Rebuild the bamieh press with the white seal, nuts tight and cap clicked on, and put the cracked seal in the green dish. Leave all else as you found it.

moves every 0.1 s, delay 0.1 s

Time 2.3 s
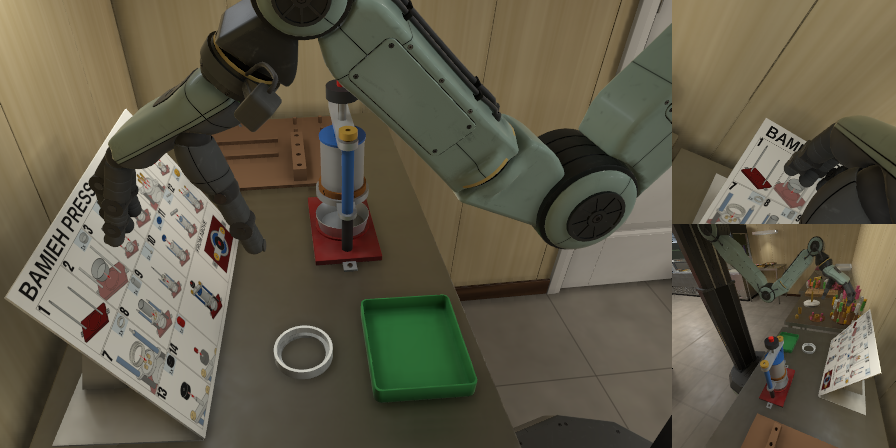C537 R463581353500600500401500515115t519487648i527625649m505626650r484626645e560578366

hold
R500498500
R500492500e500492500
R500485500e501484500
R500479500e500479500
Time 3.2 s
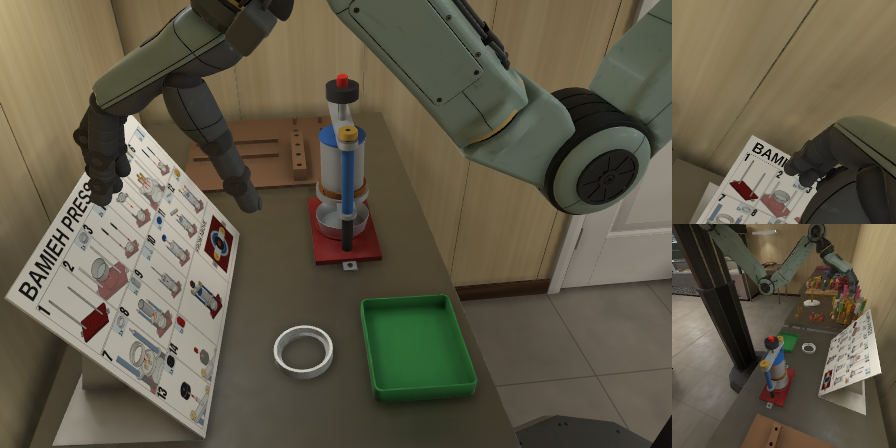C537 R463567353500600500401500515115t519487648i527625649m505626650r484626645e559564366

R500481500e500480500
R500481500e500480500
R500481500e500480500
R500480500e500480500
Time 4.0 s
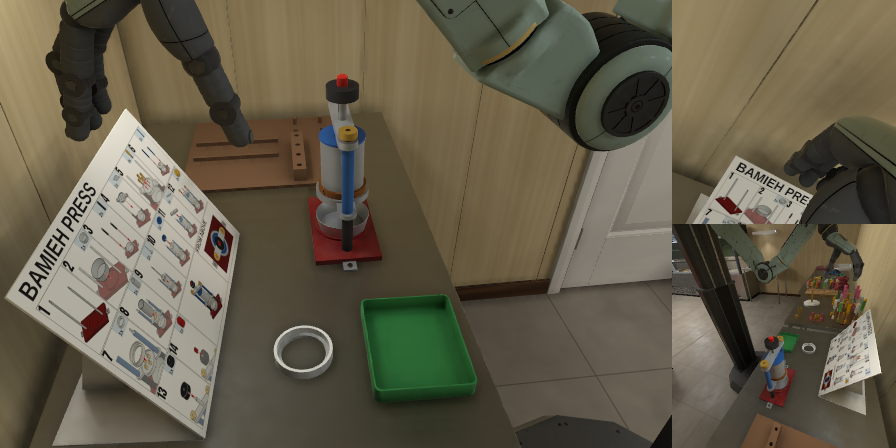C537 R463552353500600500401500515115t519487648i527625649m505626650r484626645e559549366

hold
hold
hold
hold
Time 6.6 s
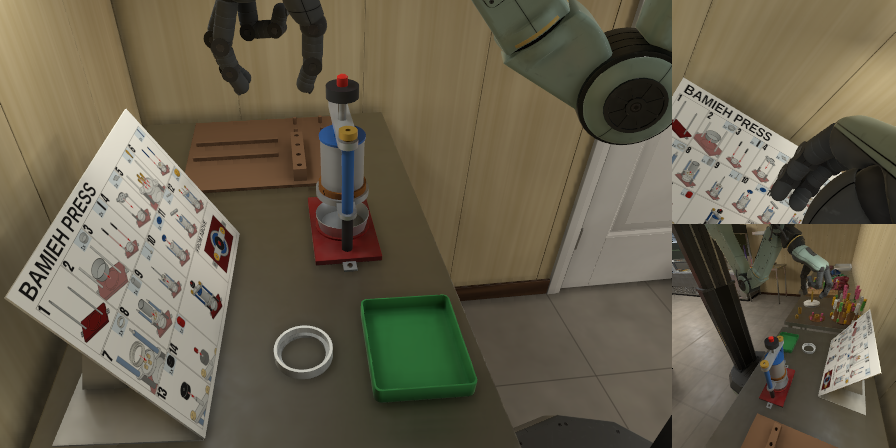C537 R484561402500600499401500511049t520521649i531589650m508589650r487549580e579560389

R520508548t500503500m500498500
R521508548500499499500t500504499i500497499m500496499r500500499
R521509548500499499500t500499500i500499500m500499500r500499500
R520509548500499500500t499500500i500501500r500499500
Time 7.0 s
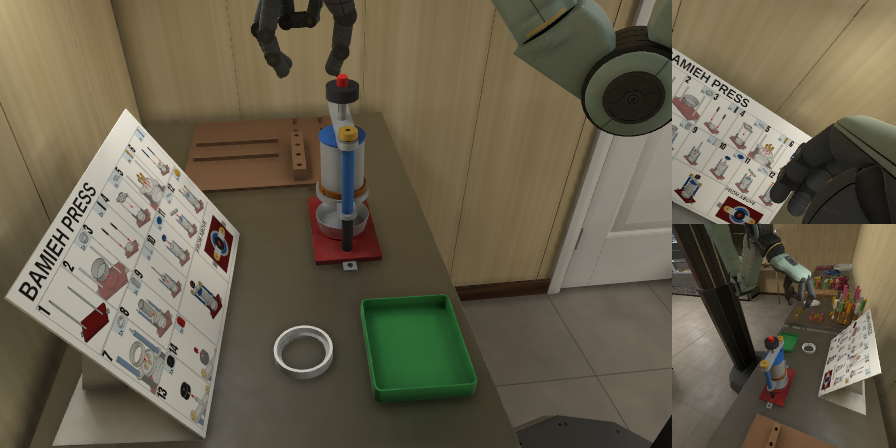C537 R492564420500600500400500509042t520525649i531586650m508587650r487549580e583561395

R520508547501499500500t500499500i500501500r500500501
R521508547t500501500r500501500
R520508547500499500500
R519508544
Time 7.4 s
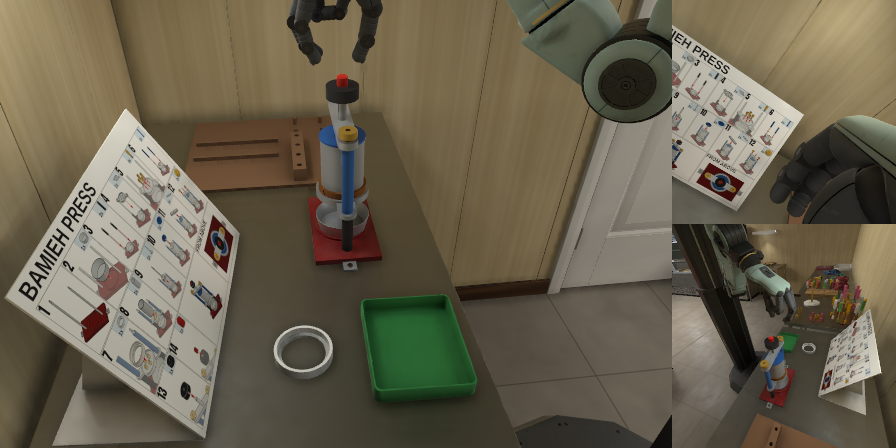C537 R502568442500600500400500507042t519525648i531586650m508586650r487548580e588561402

R517507540
R513505531501500499500
R509503521
R505502510
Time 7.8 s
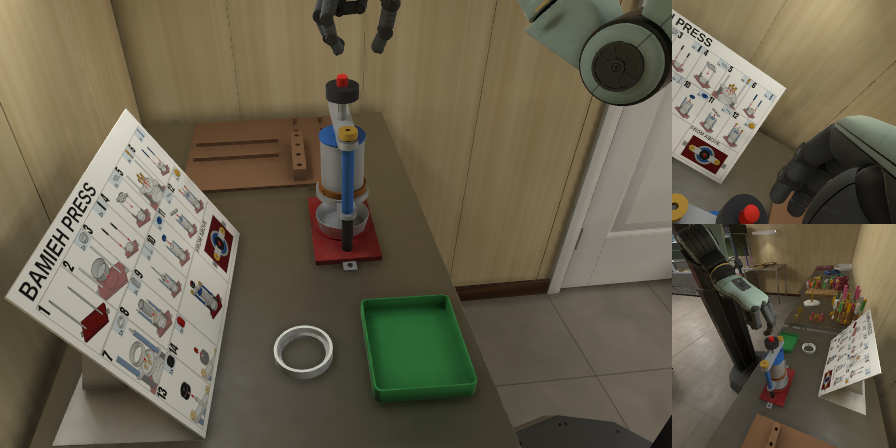C537 R509571459500600499400500506042t519526649i531586650m508586650r487549580e590559410

R501500503
hold
hold
R497505503
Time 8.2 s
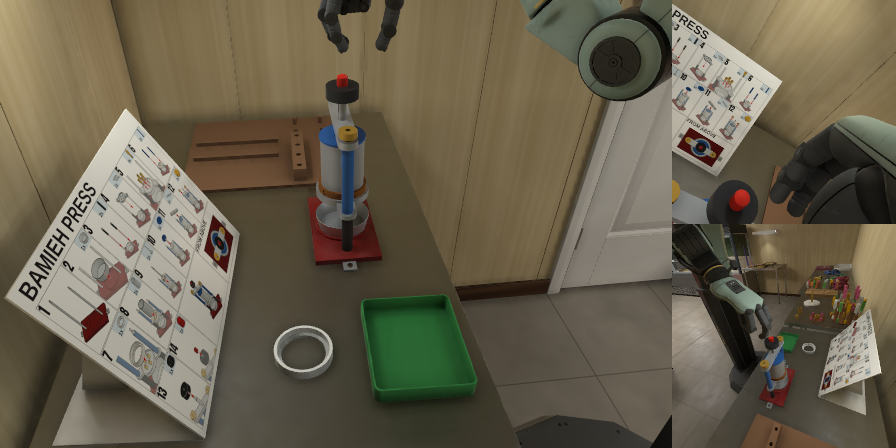C537 R511571462500600500400500506042t519526649i531586650m508586650r487549580e590559411

R494510506500502500500
R492513509498507501500
R491515511497512501500
R492516511497515501500
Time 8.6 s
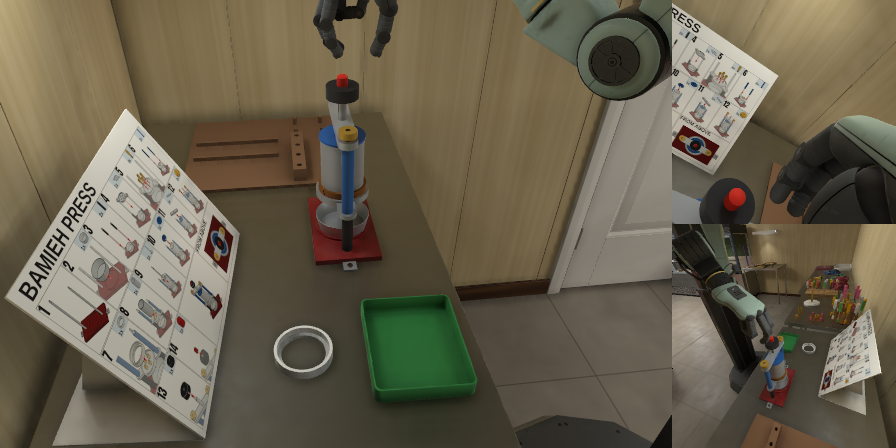C537 R508575465500600498401500511042t519526649i531586650m508586650r487549580e590559411

R492515509497516502500
R493514508497516502500
R493514509497516502500
R492517509497515501500
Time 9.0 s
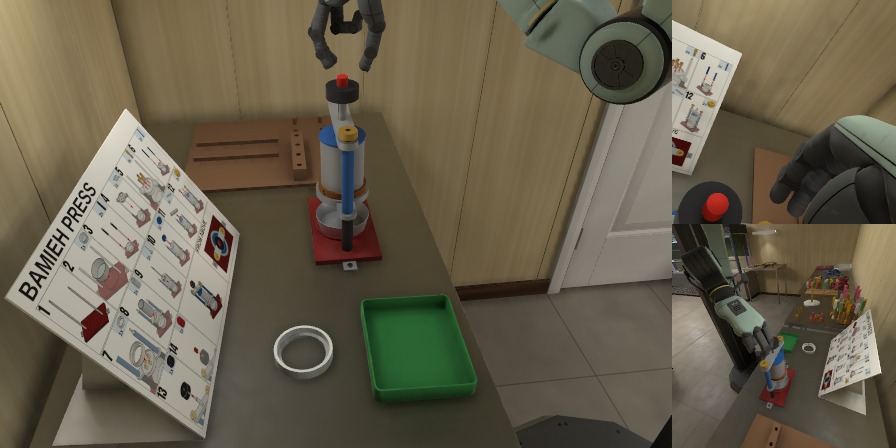C537 R504582469497600492407500537042t519526649i531586650m508586650r487549580e590560409

R492520509497514501500
R495522506498508501500
R499522502500503501500
R500518500
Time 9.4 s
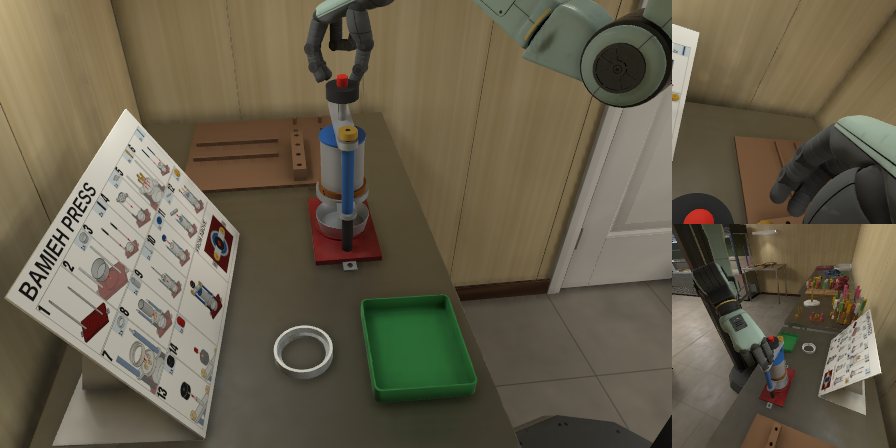C537 R501590472494599489414501551042t519526649i531586650m508586650r487549580e590560409

R501513499
R500507499
R500502500
hold
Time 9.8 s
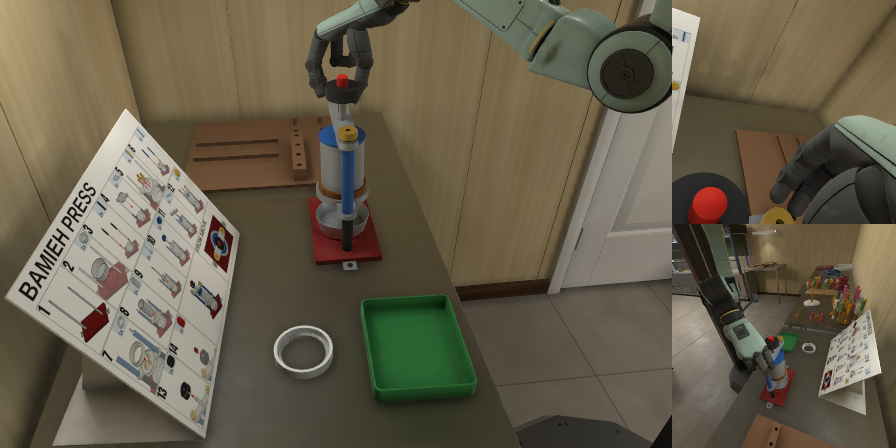C537 R501596472493599490415500552042t519526649i531586650m508586650r487549580e592561407

hold
R500499500t500501500m500498500
Rt500505500i500496500m500495500
R499499500t500508500i500493500m500492500
Rt500511500i500490500m500490500
Rt500510500i500490500m500495500
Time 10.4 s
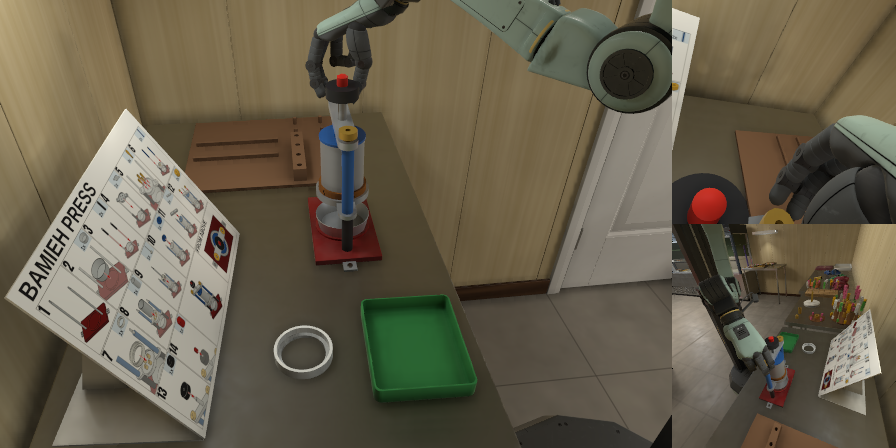C537 R501596472493599490415500552034t520530649i531583650m508582650r487549580e592561407

Rt500503500i500496500m500495500
R500500500t500500499i500501500m500499500
R500501500500499500500t501512496i499495498m500494497r500500498
R500500500500496500500t503526491i498488496m499488495r500500496
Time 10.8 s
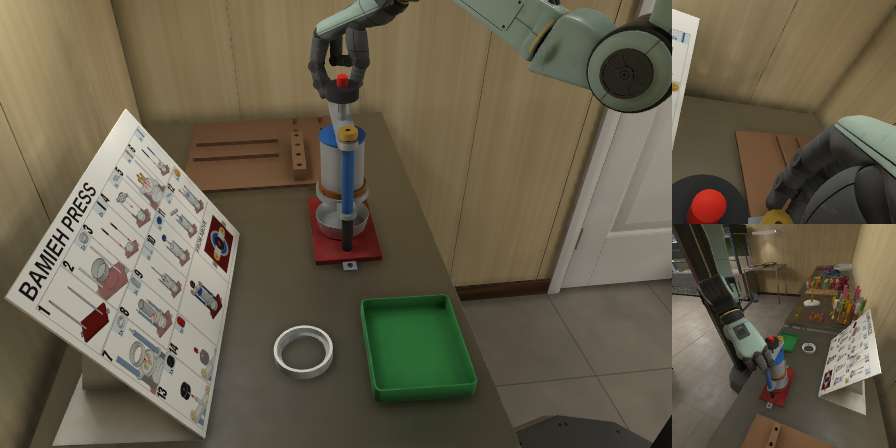C537 R501596472493599490415500552024t519534649i531577650m508576650r487549580e592561407

R500500500500492500500t503529490i498486495m499487494
R499499501500487500500t502523493i498489497m500490496r500500496
R499499501500483500500i499488497r500500497
R499499500500482500500t502525492i498487496m500490496r500500497
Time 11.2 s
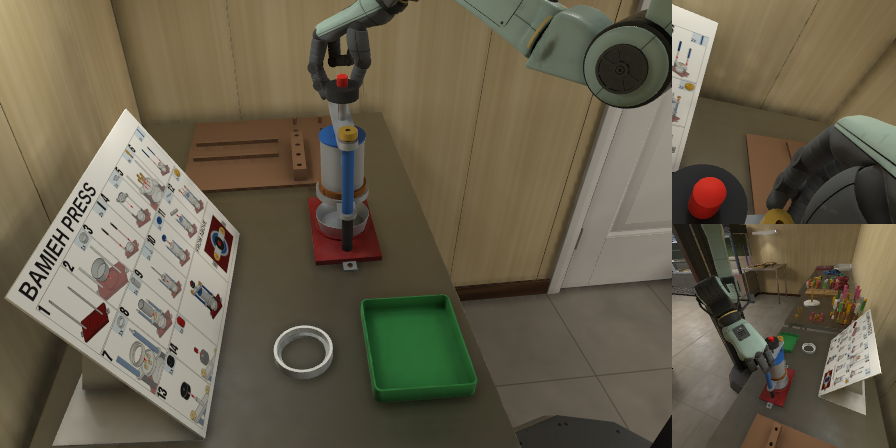C537 R501596472495599489409500541020t520536648i530576649m508574649r487549576e591560410

R499499500500482500500t502526491r500501497
R499500500500482500500t502528490i498486495m499488495r500501497
R499499500500483500500t502530489i498485495r500501497
R499499500500483500500t503533487i498483494m499486494r500501497
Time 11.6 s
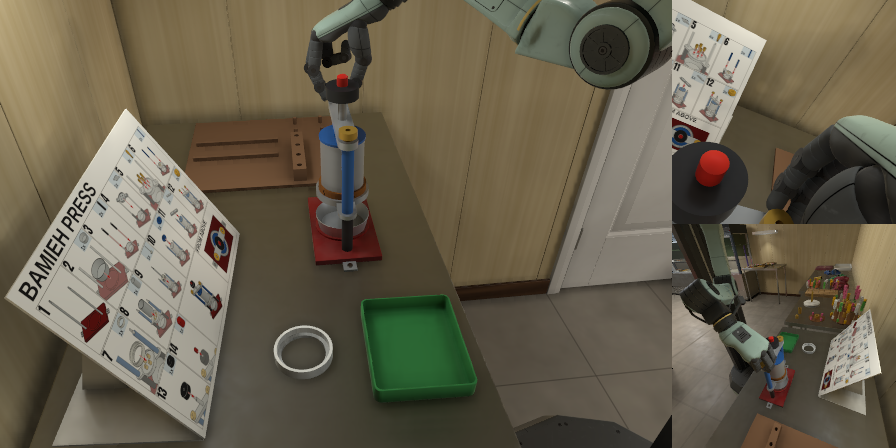C537 R501596473498599488401500514019t520536648i530576650m508574649r487550572e588556416

R499500500500482500500r500501497
R499499500499482500500
R499499500499482500500m500487494r500501498
R499500500500482500500
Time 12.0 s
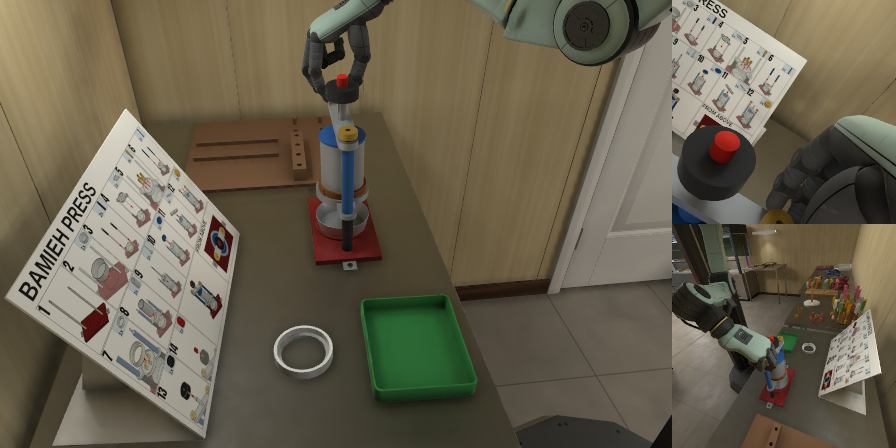C537 R501596473502599488401500483019t520537648i531576650m507573649r486551568e582550425

R500499500500482500500
R500499499500483499500
R499500499500483499500
R500499499500486500500
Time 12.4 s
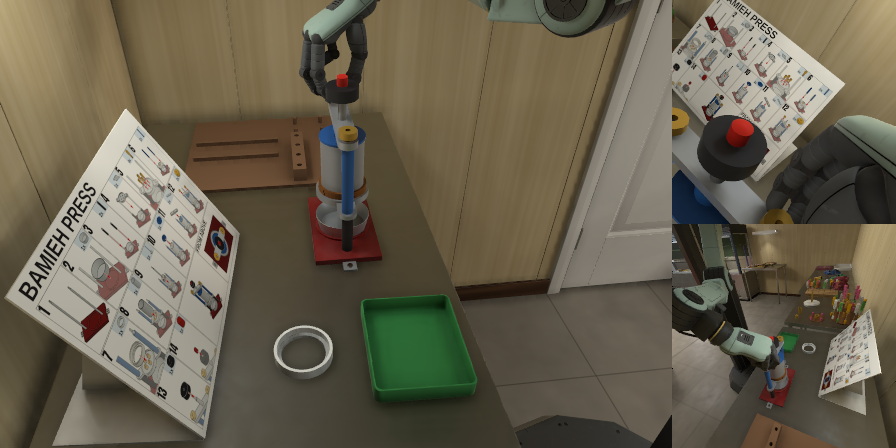C537 R501596473505599489410500457019t520537648i531576650m508573649r486552567e577542431

R500499499500490500500
R500499499500495500500
Rt502532487
hold
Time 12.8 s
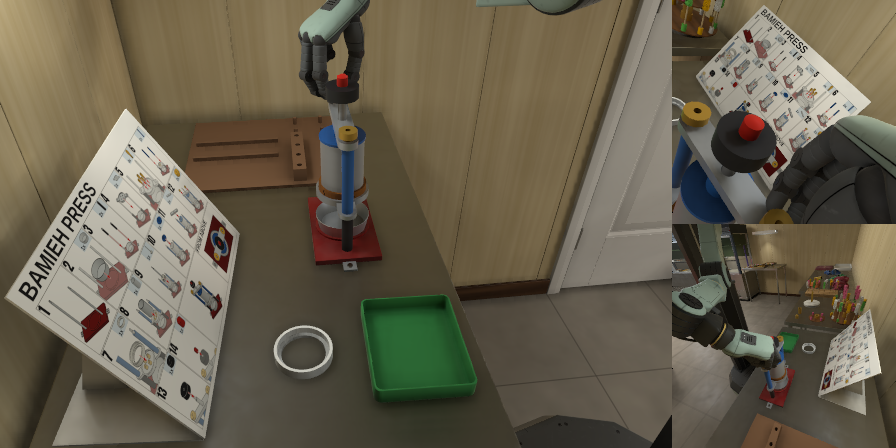C537 R501596473506599490416500446019t520537648i531576650m508573649r486552567e575540433

hold
R499500499t501517495i499491497m500493497
R498500499t501500500i500500501m500499500
R494499500i500501500m500501500
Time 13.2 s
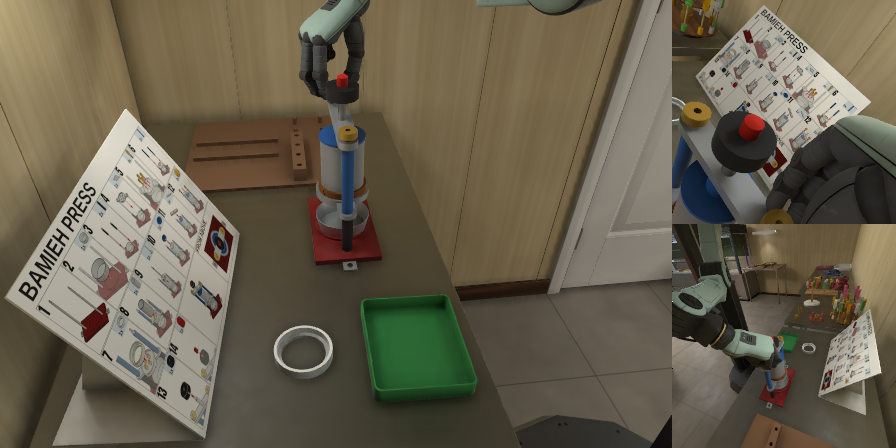C537 R501596473506599490416500446020t520536648i531576650m508573649r486552567e575539433

R489500501t500500499
R481500501501502500500t499502499i500502499m500502500
R476499499501504500500t499503499m500502500
R477499492500505501500t500504499i500505500m500506500r500500501
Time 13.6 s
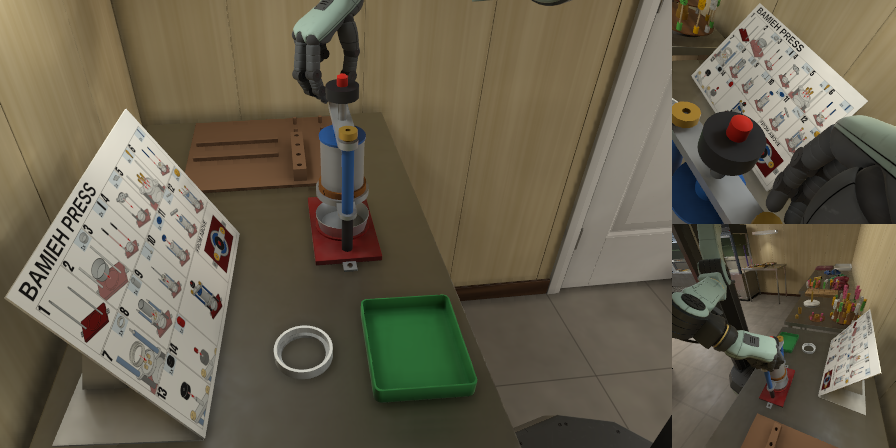C537 R496596473507599490415500448031t519526649i531577649m508575649r486552567e570535435

R482500486500505501500t502501499i500509500m500510500r500498506
R492500481501506500500i500508501m500509501r500497508
R502499481501506500500t504498500i500504501m500506501r500497508
R512500486500505501500t506497500r500499506
